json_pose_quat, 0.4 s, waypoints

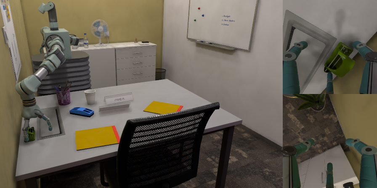R 73 -590 177, 3 -23 -97, 51 -84 21, 93, tips 0 -54 146, 47 27 146, -47 27 146. L 240 794 27, -1 2 -100, 52 85 1, 130, tips 0 74 146, 63 -36 147, -63 -36 147. Base. Camera 166 1953 625, -39 -85 -36, -91 42 0
{"right": {"position": [0.073, -0.590, 0.177], "rotation": [0.116, 0.958, 0.262, -0.016], "gripper": 0.093, "thumb": [0.000, -0.054, 0.146], "index": [0.047, 0.027, 0.146], "middle": [-0.047, 0.027, 0.146]}, "left": {"position": [0.240, 0.794, 0.027], "rotation": [0.005, -0.269, -0.963, -0.009], "gripper": 0.130, "thumb": [0.000, 0.074, 0.146], "index": [0.063, -0.036, 0.147], "middle": [-0.063, -0.036, 0.147]}, "base": [0.000, 0.000, 0.000]}

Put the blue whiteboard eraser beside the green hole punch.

{"right": {"position": [0.072, -0.590, 0.177], "thumb": [0.000, -0.055, 0.146]}, "left": {"position": [0.240, 0.794, 0.122], "thumb": [0.000, 0.073, 0.146]}}
